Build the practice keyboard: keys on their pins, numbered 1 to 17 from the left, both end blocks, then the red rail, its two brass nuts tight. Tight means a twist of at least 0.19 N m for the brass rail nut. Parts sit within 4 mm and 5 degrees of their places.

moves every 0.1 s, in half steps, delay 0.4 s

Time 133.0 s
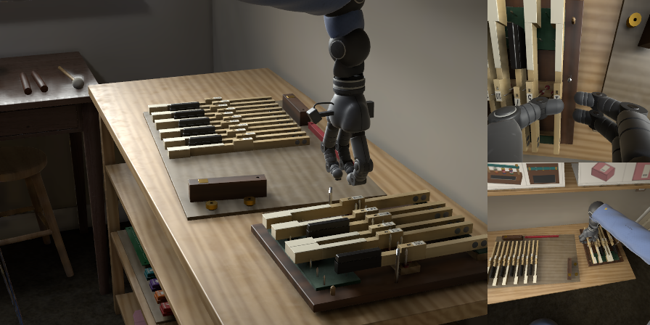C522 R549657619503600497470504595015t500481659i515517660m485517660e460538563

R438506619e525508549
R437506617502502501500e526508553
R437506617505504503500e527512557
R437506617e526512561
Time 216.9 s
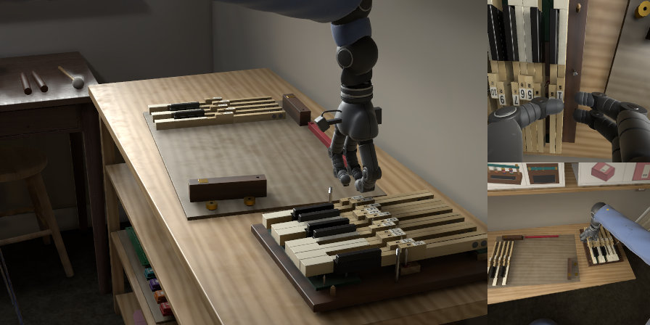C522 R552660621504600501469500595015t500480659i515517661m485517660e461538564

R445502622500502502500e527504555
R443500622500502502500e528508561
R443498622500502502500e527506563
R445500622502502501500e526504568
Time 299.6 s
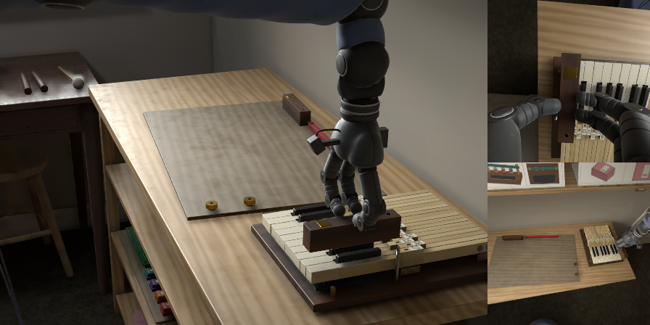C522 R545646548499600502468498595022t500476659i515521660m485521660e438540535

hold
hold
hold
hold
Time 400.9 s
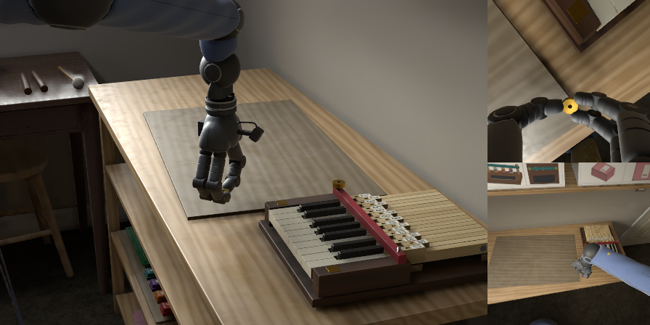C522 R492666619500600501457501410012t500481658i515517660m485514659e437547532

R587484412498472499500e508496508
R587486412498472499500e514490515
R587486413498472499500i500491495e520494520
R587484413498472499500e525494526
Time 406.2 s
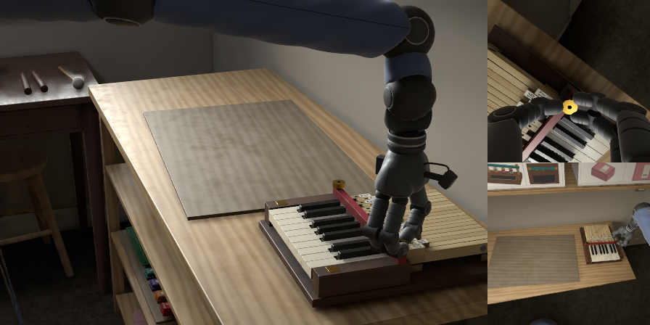C522 R564660551500600500422500438012t500481658i515515659m485513659e455552553

R493498498500596500500
R493498498500596500500
R493498498500598500500t500510496i500492497e509518512
R491498498500598500500
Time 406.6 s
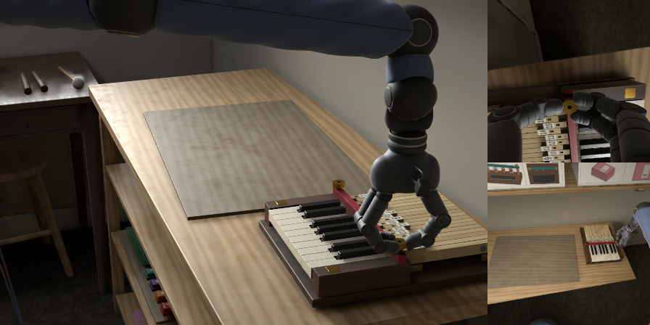C522 R564660551500600501400500498012t500480658i515515658m485513659e456554553

R491498498500596500500
R491498498500596500500
R489498499500594500500
R489498499500592502500e512512515
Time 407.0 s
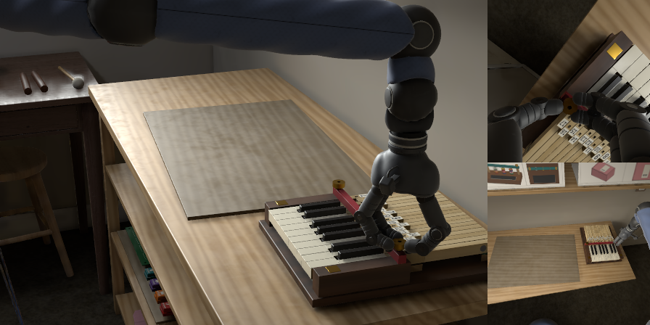C522 R564660550500600501426500567011t500481658i515515658m485514659e455557552

R490500501500592500500e510506516
R490498502500592500500e505508511
R490500501500594500500e507506513
R490498501498594500500e508510508
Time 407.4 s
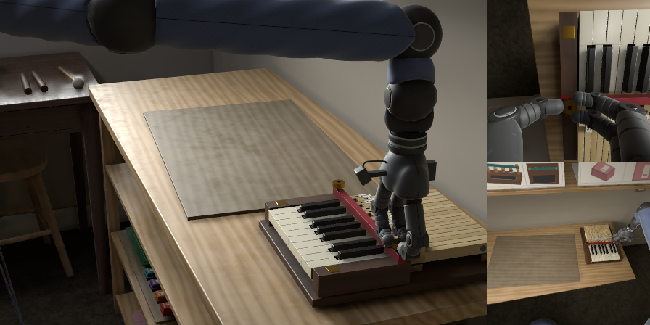C522 R564660550500600501490499599011t500481658i515515659m485514659e455560551

R490498502498592500500e508508508
R490498502500592500500e507508511
R492498502500590500500e509508512
R493498504500592500500e509510512
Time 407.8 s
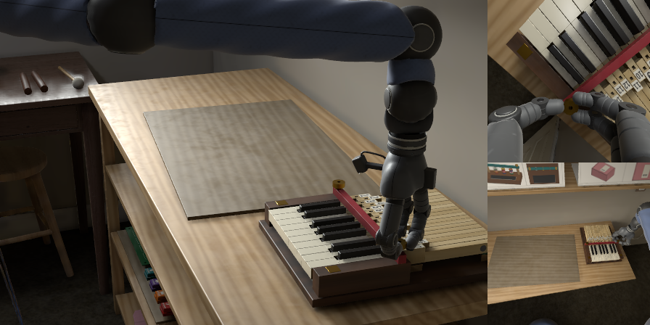C522 R563660550500600501558499582011t500482658i515515659m485515659e455560552

R493498504500592500500e509512510
R493498504500592500500e508508514
R494498501500592500500e510506514
R494498501498592500500
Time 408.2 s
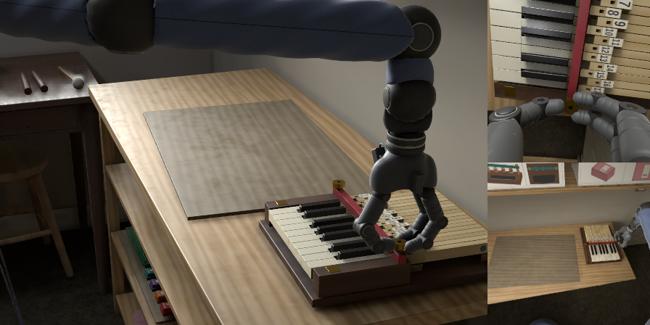C522 R563660550500600501597500524011t500482658i515516659m485515659e455560551

R494498501498590500500t500505497i500494497m500494497e512506513
R494498501500578500500t500502499i500498499m500498499
R494498501500562500500t500499500i500501500m500501500
R494498501500532500500t500498500i500502500m500503500
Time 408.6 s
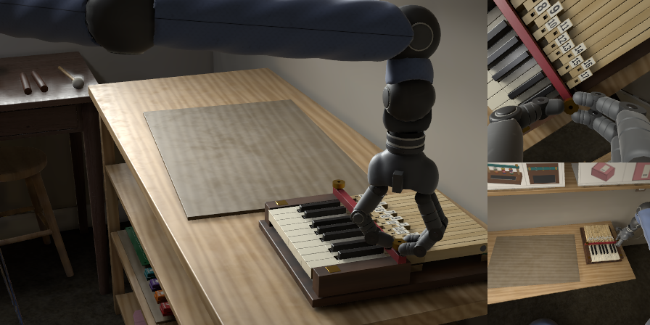C522 R563660550500600501589501455011t500482658i515516659m485515659e455560551

R494498501500502500500t500497500i500503500m500504500
R494498501500472498500t500496500i500504500m500506500
R494496501500444498500t500495500i500506500m500506500e505490511
R494494500502422500500i500506500
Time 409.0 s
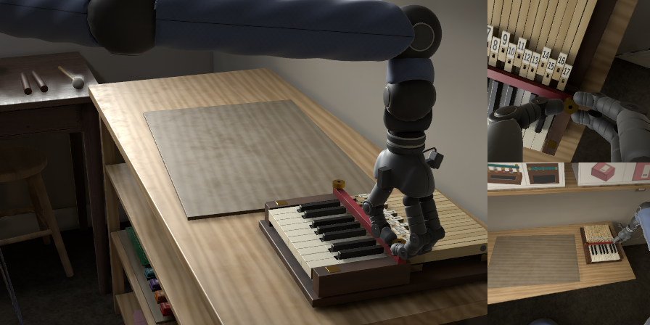C522 R563660551500600501547501411014t500480658i515517659m485516659e455561552

R496492501500408500500m500503501
R498496500500404500500i500501500
R498498500500404500500i500499500
R498494500502404500500e513490517
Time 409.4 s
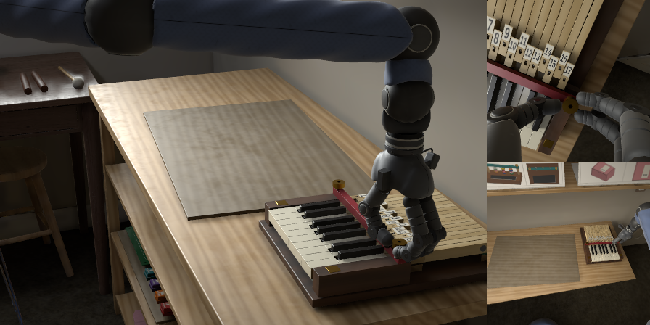C522 R563661550500600500564500423023t500477658i515522660m485521659e454559551

R496494499500402500500
R496494501500402498500
R496498501500404500500
R498496500500404500500e514492521
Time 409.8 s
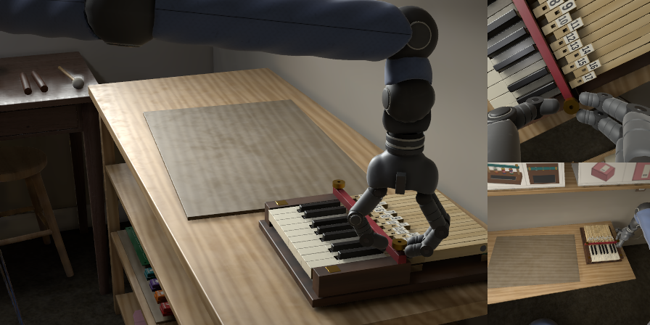C522 R563661550500600501599500484028t500474658i515525660m485524660e455557551

R500494502500404500500
R498494500500404500500
R498494500500404500500
R498496500500402500500e511490520
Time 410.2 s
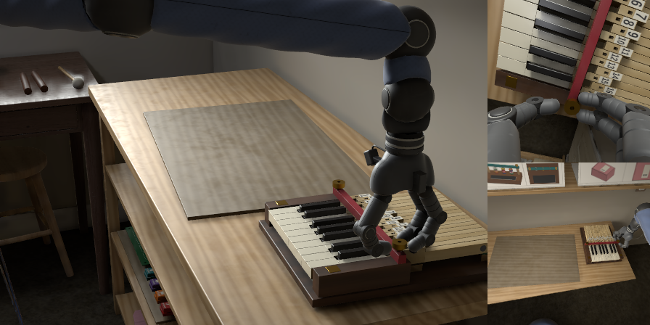C522 R562660550500600501583500556028t500474658i515524660m485524660e455553552

R498496500500400498500
R499494502500400500500
R499494502500400500500e515488525
R499494504500398500500
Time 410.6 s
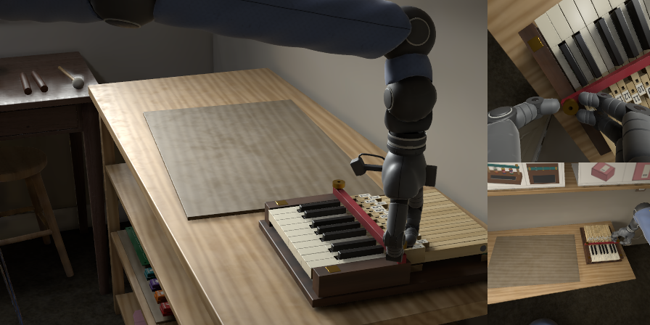C522 R563660550499600501523499597028t500474658i515524660m485524660e456550553

R497496503500398500500
R499496502500402498500
R499494502500406498500e512484522
R497494503500406500500
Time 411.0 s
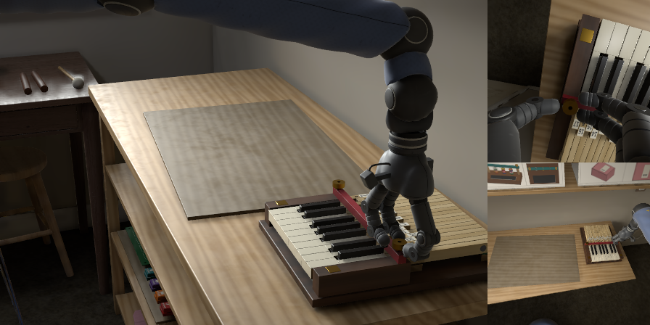C522 R563660550500600501448499585028t500474658i515524660m485524660e456545555

R497494503500406500500
R495498503500408500500
R494498501500410500500
R496496501500408500500
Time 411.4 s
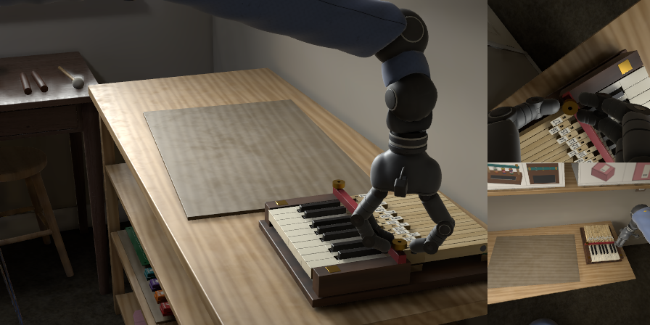C522 R564661550500600501404500526028t500474658i515524660m485524660e457539557

R497494503500408498500
R495494503500408498500t500502500i500499500m500498500
R494496501500408500500m500499499
R494496501500408500500t500501501m500499500
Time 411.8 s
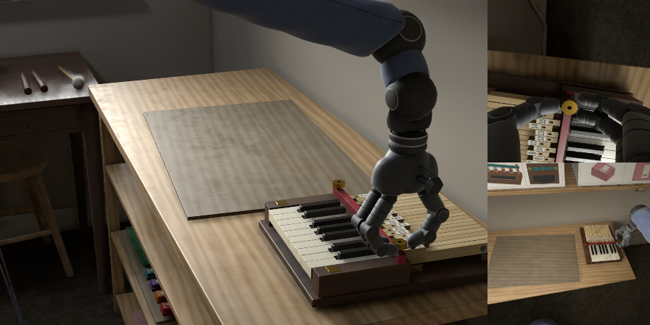C522 R563661550499600501410500457028t500474658i515524660m485524660e457537558

R496496501500416500500t500501499i500499500m500498499e510526506
R494496501500428500500t500505497i500496498m500495498e511536503
R494498501500450500500t500501499i500499500m500499500
R496496501500478500500t500504499i500497499m500497499e511520510
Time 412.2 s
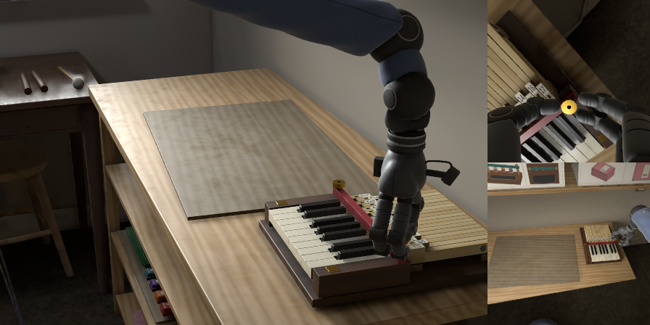C522 R563660551500600500469500405025t500476658i515524660m485523660e456537557

Rt500507497i500495498m500495498
Rt500507497i500495498
Rt500498502i500501502m500503502
R496496501t500499501i500502502m500502502
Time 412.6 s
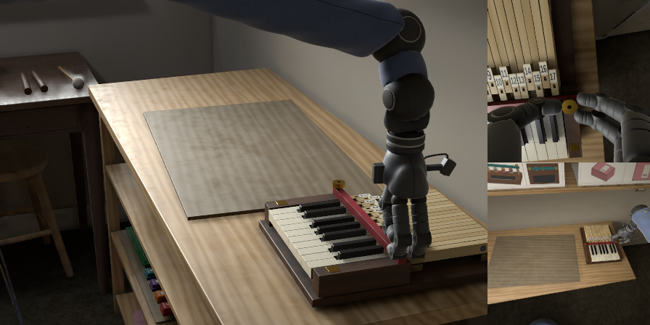C522 R563661551500600501515501401021t500478657i515522659m485520659e456540556

R496500501t500504499i500498500m500498500
R497500503t500509495i500494497m500493497e514524513
R497498503500502500500t500510495i500493497m500493497e513528511
Rt500510496i500493498m500492497e511524510
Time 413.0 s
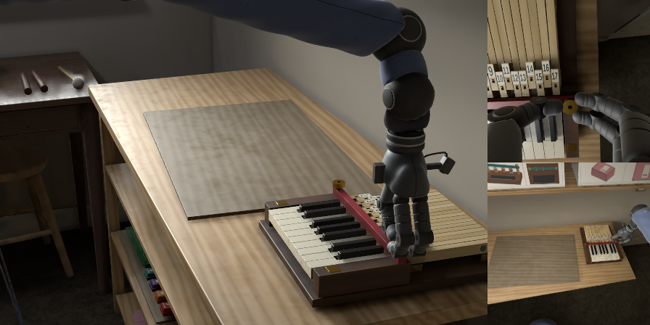C522 R563660551500600500516500401016t500479657i515519658m485518658e456540556

R496496501500502500500t500509497
R496496501500516500500m500494498
R498496500500540500500i500493497
R498498499500566500500t500508496
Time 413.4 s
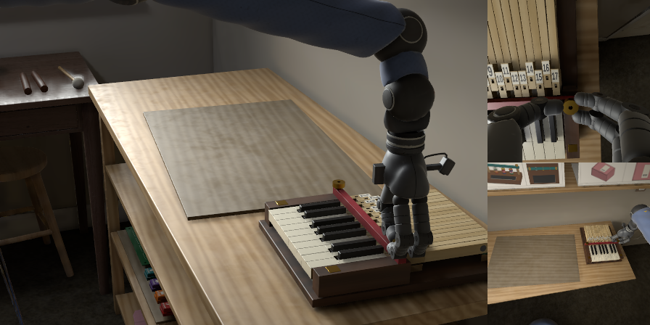C522 R563661551500600500515501401014t500481657i515518658m485516658e456542555

R498498499500586500500
R496498499500598500500t500510495i500492497m500493497
R496498499500602500500
R496498499500598500500e511526512
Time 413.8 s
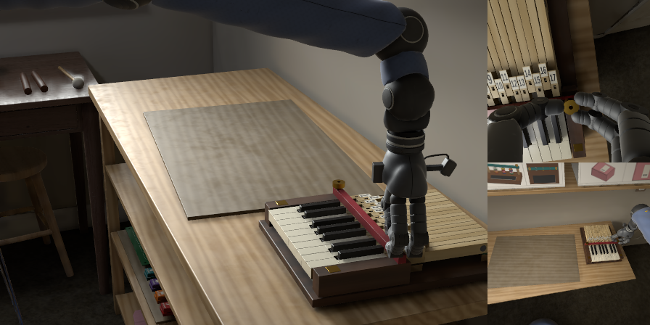C522 R563661551500600500500500400012t500482657i515518659m485515659e456544555

R496498501500590500500
R494498501500586500500
R494498500500588500500e509522510
R494498500500594500500
